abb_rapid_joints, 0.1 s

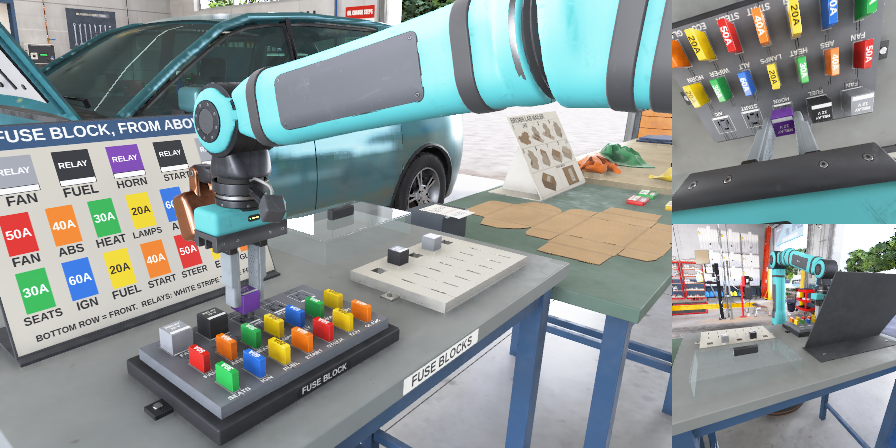R joints 10 -8 111 0 77 1, 558 -89 72, 0 0 -100, 18 98 0, 27. Camera 123 389 354, 51 -81 -28, -85 -53 1
MoveAbsJ [10.1,-8.3,111.2,0.0,77.1,0.5], vmax, fine, tool0;
g_MoveTo 26.6;

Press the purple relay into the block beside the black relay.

MoveAbsJ [10.1,-8.2,112.1,0.0,76.0,0.5], vmax, fine, tool0;
g_MoveTo 0.3;
